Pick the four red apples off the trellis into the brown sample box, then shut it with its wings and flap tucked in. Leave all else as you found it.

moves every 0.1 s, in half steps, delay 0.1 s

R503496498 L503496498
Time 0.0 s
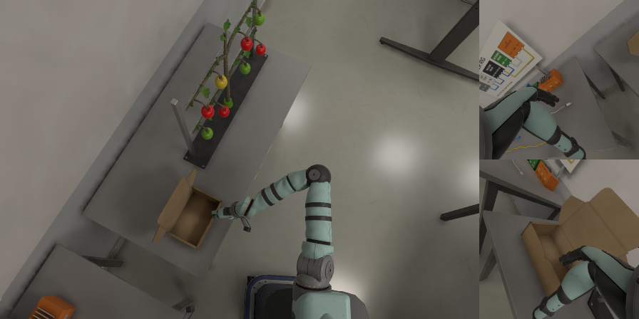C571 R484859306500600500400500505080t513490603i518589604m503590605e568780328 L436815207500600500600500495080t513510603i518411604m503410605e477807142

B500498499
B499494498
B498489497
B497482495
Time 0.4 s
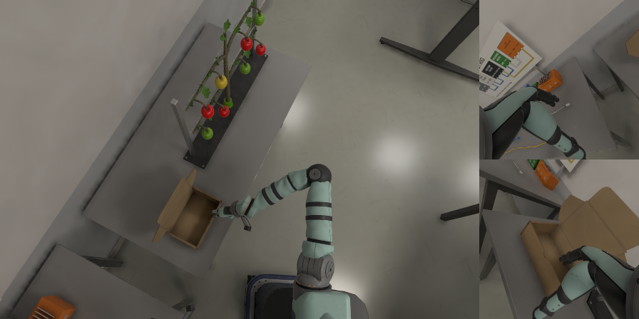C571 R485859308501600500400501506080t513490603i518589604m503590605e570780331 L437815209500600500600500494080t513510603i518411604m503410605e477807145

B495476492
B494471490
B493465489
B493460488
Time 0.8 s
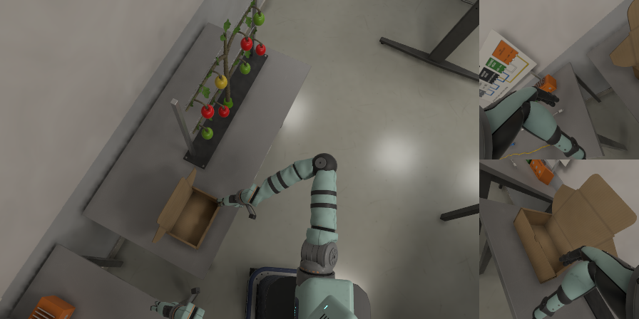C571 R491859321500600500400500508080t513490603i518589604m503590605e575780339 L440815223500600500600500492080t513510603i518411604m503410605e478807155

B492456486
B490451484
B489447483
L506496501 B489443482
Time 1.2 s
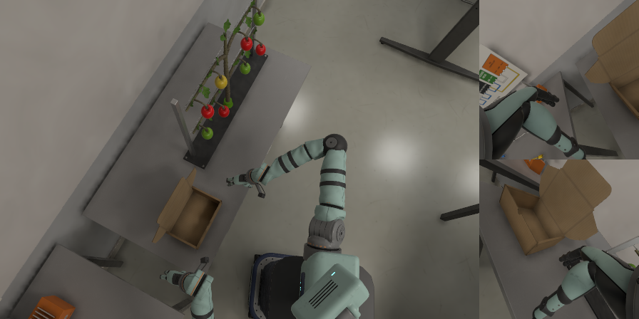C571 R502859344501600500401501513080t513490603i518589604m503590605e586780358 L447816249501600500599499487080t513510603i518411604m503410605e482807178

B488440481
B487437480
B487434479
B487432478
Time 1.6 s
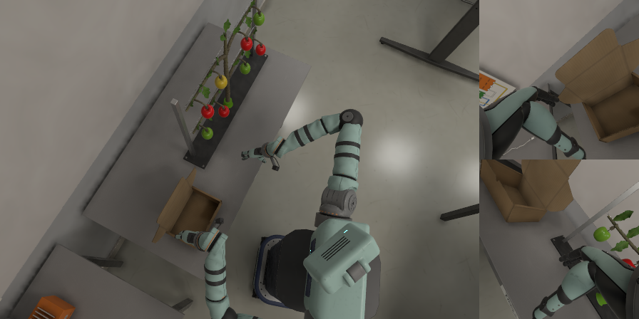C571 R521859379500600500402501519080t513490603i518589604m503590605e608780389 L459815288500600500598500481080t513510603i518411604m503410605e490807218

R502496499 B487431478
B486430478
B486430477
B486430477
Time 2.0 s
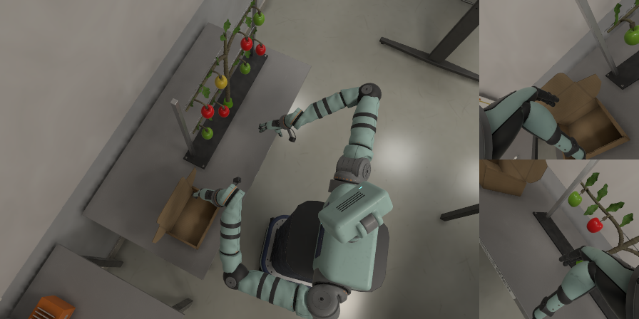C571 R542859413500600500404501526080t513490603i518589604m503590605e629780417 L474815326500600500597500474080t513510603i518411604m503410605e500807254

B486430478
B486431478
B486433478
B487435479
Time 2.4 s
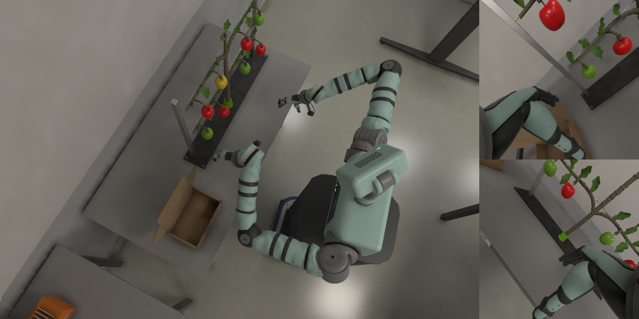C571 R565859444500600500406501533080t513490603i518589604m503590605e652780442 L492815363500600500594500467080t513510603i518411604m503410605e513807289

B488437480
B488440481
B489444482
B490448483
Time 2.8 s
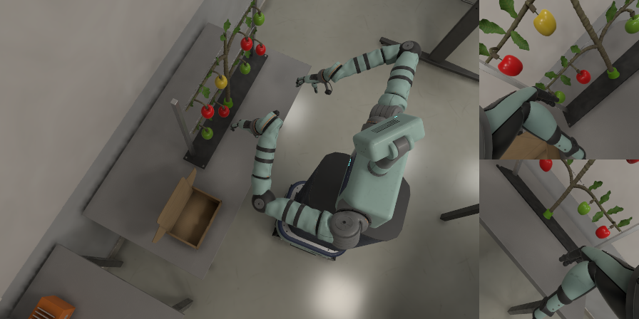C571 R585859468500600500407501538080t513490603i518589604m503590605e669780459 L507815390500600499593500462080t513510603i518411604m503410605e522807312

B490452485
B491456486
B493461488
B494466489
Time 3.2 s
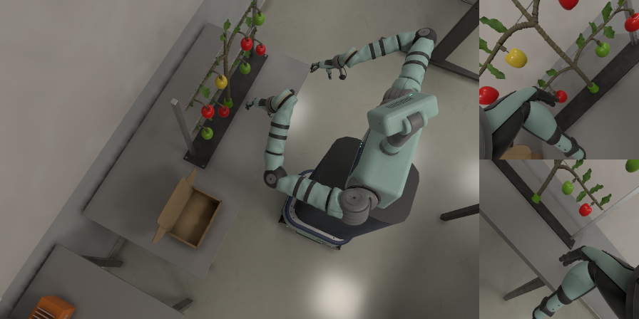C571 R605859489500600500409500542080t513490603i518589604m503590605e691780478 L523815415500600500591500458080t513510603i518411604m503410605e536807339

B495471491
B496477493
B496483495
B497489496
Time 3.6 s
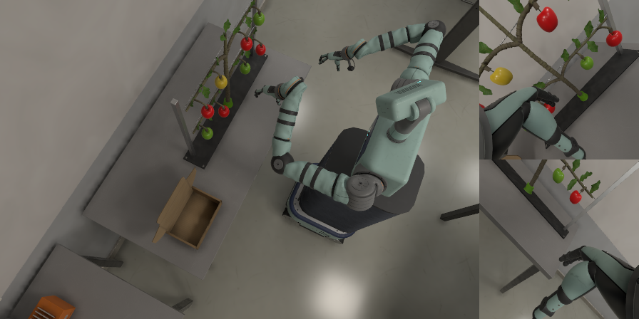C571 R614859498500600500410500544080t513490603i518589604m503590605e699780484 L530815426500600499590500456080t513510603i518411604m503410605e541807349

B499495498
hold
hold
hold
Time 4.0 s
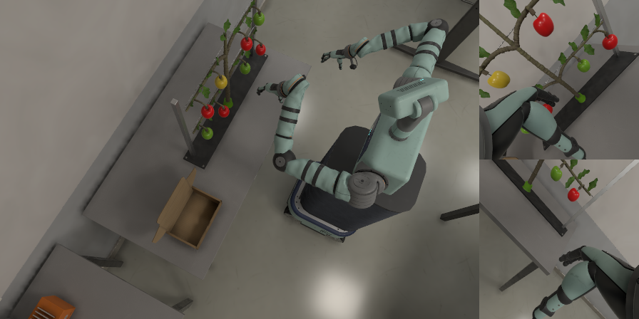C571 R616859499500600500411500545080t513490603i518589604m503590605e701780486 L532815428500600500589500455080t513510603i518411604m503410605e543807352

hold
hold
hold
hold
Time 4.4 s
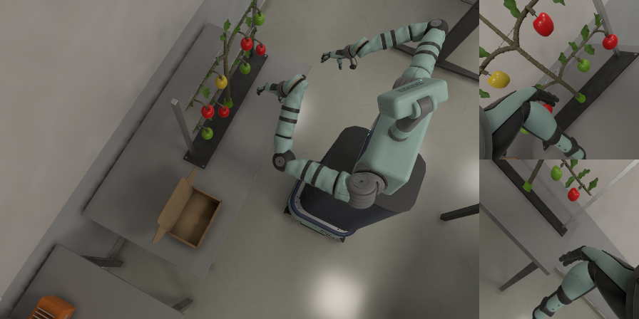C571 R616859500500600500411500545080t513490603i518589604m503590605e702780486 L532815428500600500589500455080t513510603i518411604m503410605e543807352

hold
R488482494500504503500t500504501i500497501m500496500 L492490489503496500500t500497501i500503501m500504500
R473464489496506508500i500495501m500495500 L484480477508492501500t500495501i500505501m500505500
R450440484495512513500t500504501m500495500 L471466462515488504500m500505500
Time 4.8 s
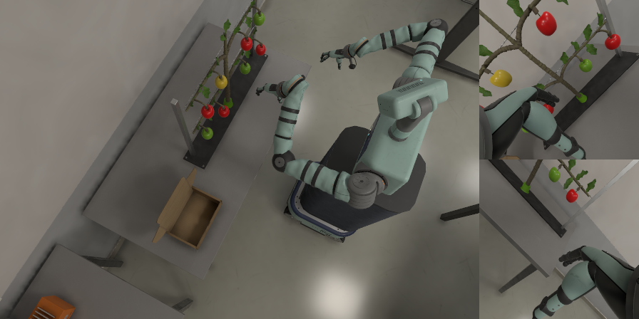C571 R612856499498600498412499547080t513493604i518586605m503586605e701780487 L530814426500600503591501458080t513508604i518414605m503414605e542807350

R431418478493516517500t500504500i500496500m500495500 L458456451521484505500t500495500i500504500m500505500
R420404473490518521500t500511501i500495501m500497500 L450450442523480506500t500490501i500505501
R416404473489520522500t500502500i500498500 L449450441523480506500t500498500i500502500m500502500
R426414478490518521500t500508501i500494501m500497500e456470514 L456456448521482505500
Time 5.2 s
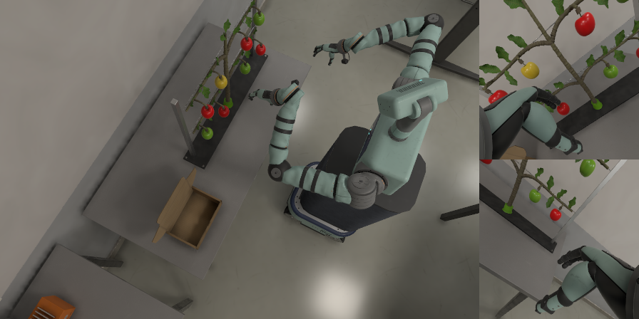C571 R594837493482598493420490559069t513500605i518581606m503582605e691771490 L519804415494598519595511472068t513500605i518419606m504418605e537806339

R440424484494516519500t500497499i500501499m500499500e475534517 L462462456517484503500
R441426482494514519500 L466462458517484503500
R431416478490516521500m500501500 L460456453521482505500
R417406472490518524500t500498500 L451450444523480506500e495502465
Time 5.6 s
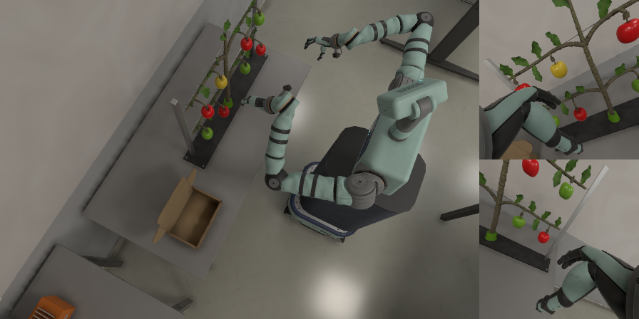C571 R580820490468594490430484570070t513498604i518581605m503581605e683781494 L510795406488594532598517487071t513502605i518419605m504418605e535806331

R411400470490518524500 L448450439523480506500
R409398471492520523500 L448450439523478506500
R412398471492520523500 L449450441523478506500
R415398472491520526500 L450450442525478507500
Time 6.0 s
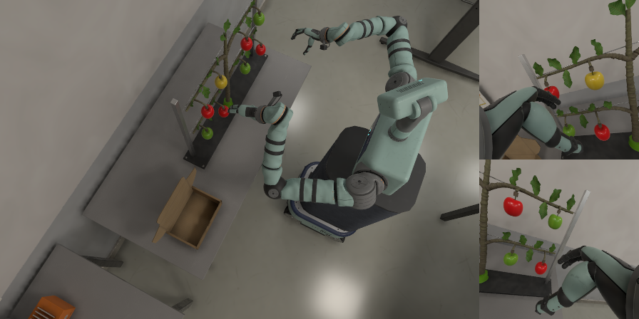C571 R559799484451587489445479581072t513497604i518582605m503582605e659789498 L498784394478586546598521506071t513503604i518419605m504418605e534805323

R416400473491520526500 L450448442525478507500
R417402472491520526500 L452448441523480506500
R420404473490520524500 L454452444523480506500
R427412475492518523500 L457456449522480507500
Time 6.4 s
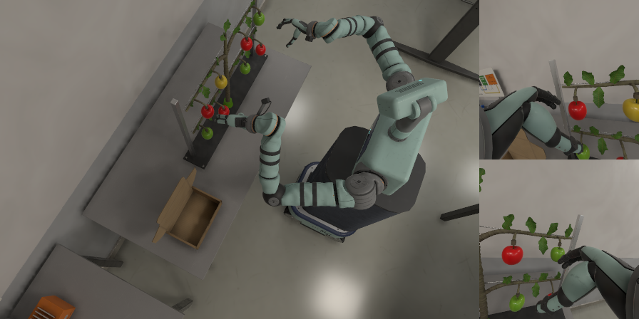C571 R539778478436576491461478590072t513497605i518582605m503582605e634786494 L486773382467575557594522526071t513503604i518419605m504418605e533803316

R446436482495514518500 L469466463516486506500
R469458490498508511500 L482478478509490503500
R489478498 L496488491
R501492502500502503500 L503494498
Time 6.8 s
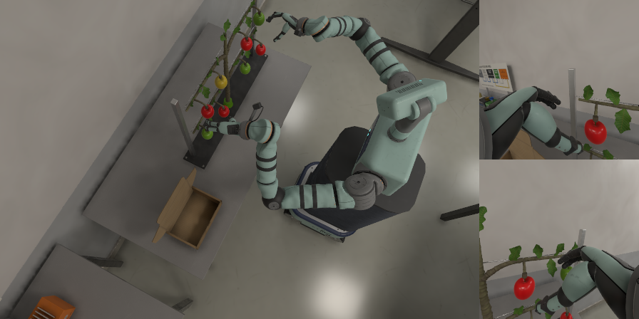C571 R530768475429570493469478592072t513497605i518582605m503582605e624782489 L480768376461570560591522535071t513503604i518419605m504418605e533802315

hold
hold
hold
hold
R503496498 L504494499
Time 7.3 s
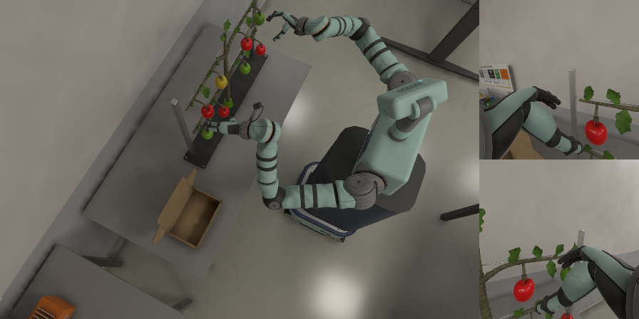C571 R530768476429570494470478593072t513497605i518582605m503582605e623782489 L480768376460570560591522535071t513503604i518419605m504418605e533802314

R504494499
R504494499
L503496498
hold
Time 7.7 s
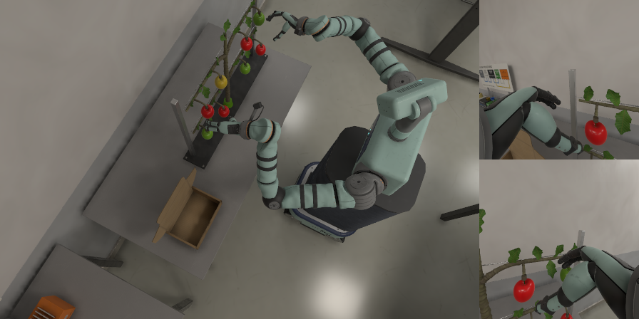C571 R530767476429570494470478593072t513497605i518582605m503582605e623782489 L481768376460570560591522535071t513503604i518419605m504418605e533802314

hold
R494504499 L499504506
R482514498 L493514515
R462532497 L483532531
R440550498 L471550549
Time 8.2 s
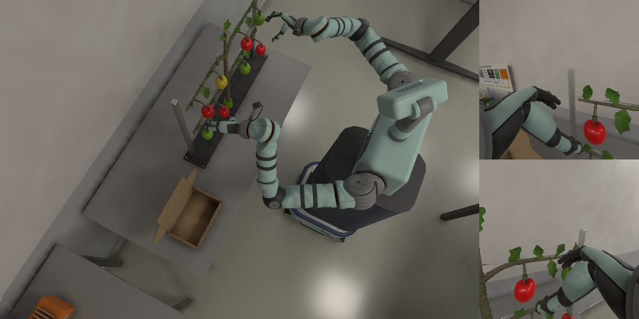C571 R528769476429570494470478593072t513497605i518582605m503582605e622783488 L480769378460570560591522535071t513503604i518419605m504418605e533803315

R430558498 L464558557
R433558498 L467556554
R443550496 L473548545
R459538494 L481538535
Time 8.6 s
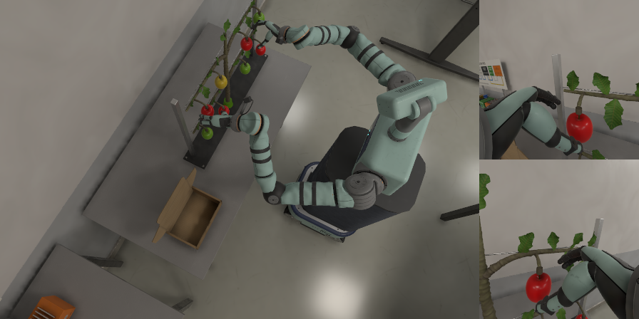C571 R513782476429570493470478593072t513497605i518582605m503582605e614789483 L472782390461570560591522535071t513503604i518419605m504418605e534806320

R472528495 L488528525
R483516497 L493516515
R492508496 L497508507
R499500498501500502500
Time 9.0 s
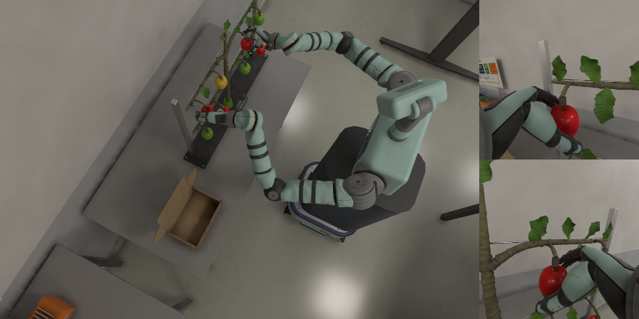C571 R506789475429570494470478593072t513497605i518582605m503582605e610793479 L468789396460570560591522535071t513503604i518419605m504418605e535808324

R502498499
Ri500498500m500499500 Lt500499500
Rt500505500i500493500m500495500 L502496499t500495500i500505500m500505500
hold
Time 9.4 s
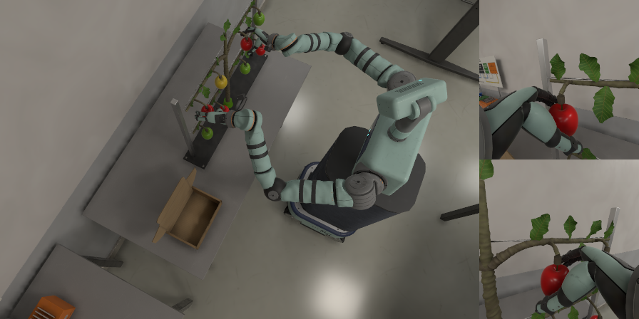C571 R505790475429570494470477593071t513497605i518580605m503581605e610793479 L468790396460570560591522535071t513502605i518419605m504418605e535808324

Ri500494500m500495500 Lt500495500i500505500m500505500
Rt500504500i500493500m500495500 Lt499495500i500505500m500505500
Rt500504500i500494500m500495500 Lt499495500i500505500m500505500
Rt500505500i500494500m500495500 Lt500495500i500505500m500505500
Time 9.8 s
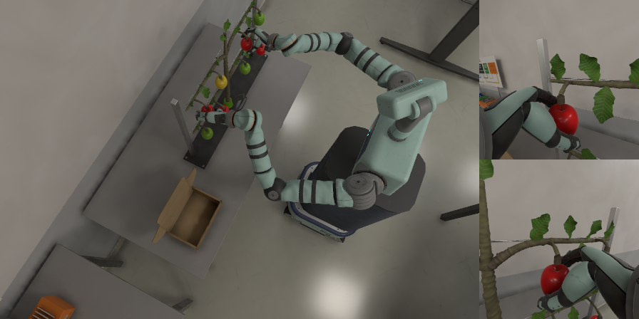C571 R505790475429570494470477593057t513503605i518571605m504574605e610793479 L468790396460570560591522535057t513496605i518426605m504425605e535808324

Rt500504500i500494500m500495500 Lt500496500i500505500m500505500
Rt500504500i500500501m500495500 Lt500496500i500505500m500505500
Rt500504500m500495500 Lt500496500i500505500m500505500
Rt500499500m500495500 Lt500496500i500502500m500505500
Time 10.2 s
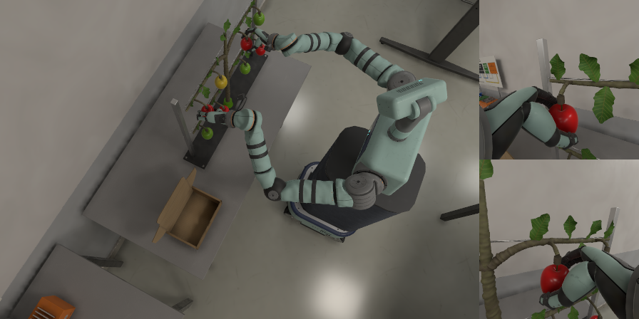C571 R505790475429570494470477593049t513507605i518569606m504569605e610793479 L468790396460570560591522535047t513491605i518431605m504431605e535808324

Rt500503500i500497500m500499500 Lt500501500i500501500m499500500
Rt500510499i500493499m500497499 L504496499t500493500i500504500m500502500
Rt501517498i500489498m500495499 Lt501486498i500509499m500504499
Rt501518498i500489498m500494499 Lt501482497i500512498m500506498
Rt501519497i499487498m500492498
Lt501482497i499514498m500508499
Li499513498
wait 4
R506494498
hold
hold
R506498498 L503500498
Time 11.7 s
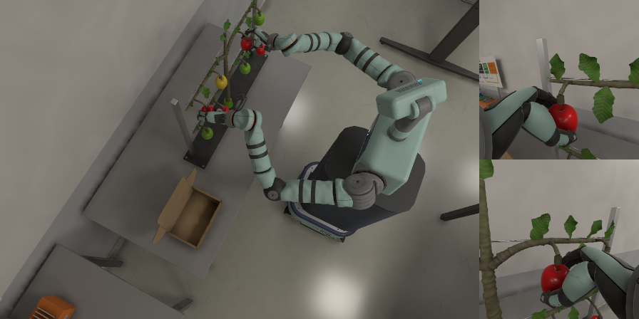C571 R505790475429570494470478593045t513510604i518567605m503567605e610793479 L468790396461570560591522535042t513488604i518433605m503433605e535808324

R508504497 L505506497
R513512494 L513514494
R524518488 L525518490
R543520477500498500500e524518517 L547520480500502500500e508528473
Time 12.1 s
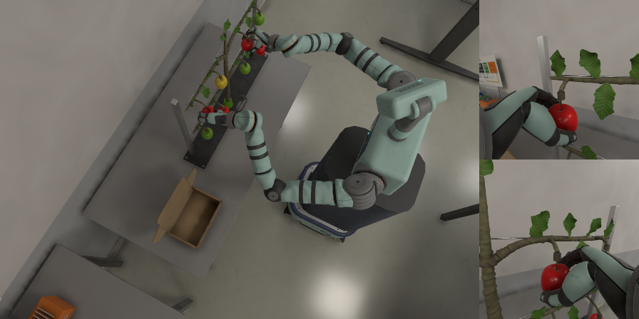C571 R507792474429570494470478593044t514510604i517567605m503567605e611795480 L469792396460570560591522535042t513488605i518433605m503434605e536812322

R559522466500496497500e533518523 L565520474499506498500
R560532456501486492500t499519497 L573532486492516496500
R551544450501476484500 L574546505485526493500
R537560448501464477500 L570560524480538489500t500482497m501507498
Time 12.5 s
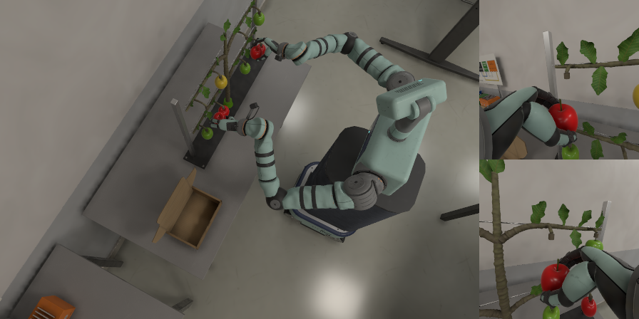C571 R519799466432572489462478590044t513510604i517567605m503567605e619800485 L483800392466572560594522526042t513488605i518434605m503434605e539820315

R524572444502456472500 L567570536477546484500
R520574442504454471500 L566574542474548484500
R519574440504452471500 L565574545474550484500
R519572443504452471500 L566570542477548484500
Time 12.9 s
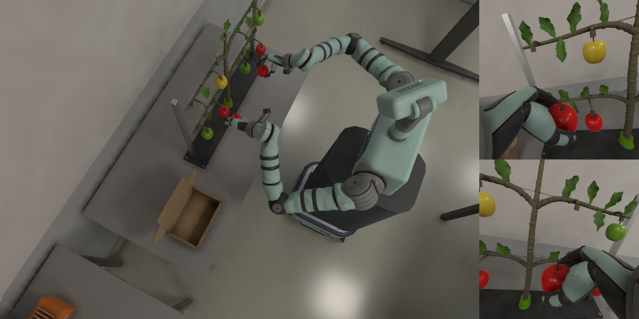C571 R524813455450583475436485575044t512510604i517567605m503567605e622802486 L497814399490583555599515495042t512488605i518434605m503434605e540822313

R518564446503456473500 L561564538478544486500
R515548458502468482500 L547548528483534490500
R509530474501480487500 L530528518490522492500
R505512487500490493500 L516512509495512496500
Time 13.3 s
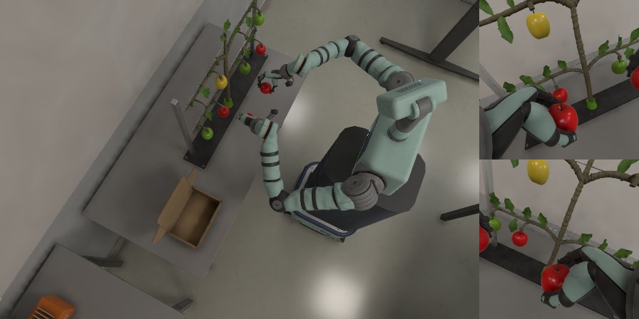C571 R528829443478591465414498550044t512510604i517567605m503567605e621805485 L511829407514591539592502462042t512488605i518434605m504434605e541824317

hold
hold
hold
R502498499
L502498499
